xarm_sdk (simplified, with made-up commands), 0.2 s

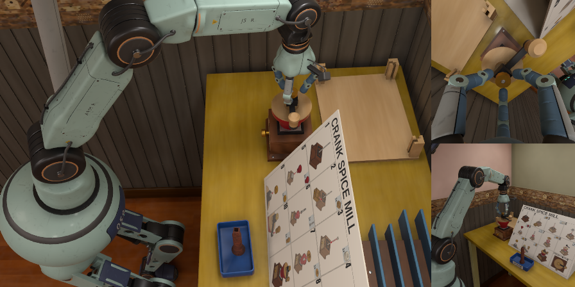R 493 230 1008, -1 0 -100, -95 -31 1, 40, tips 0 -28 147, 24 14 147, -24 14 147. Base. Camera 484 -588 1925, -14 57 -81, 99 12 -8
arm.set_servo_cartesian([493.1, 230.2, 1007.8, 179.6, 0.0, -71.9])
arm.set_gripper_position(237)
arm.move_thumb(0.0, -28.0, 147.0)
arm.move_index(23.9, 13.8, 146.8)
arm.move_middle(-23.8, 14.1, 146.8)
base.move(0.0, 0.0, 0.0)

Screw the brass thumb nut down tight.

arm.set_servo_cartesian([493.2, 230.1, 1007.7, 179.6, 0.0, -71.8])
arm.set_gripper_position(236)
arm.move_thumb(0.0, -28.1, 147.0)
arm.move_index(24.1, 13.8, 146.7)
arm.move_middle(-23.6, 14.0, 146.7)
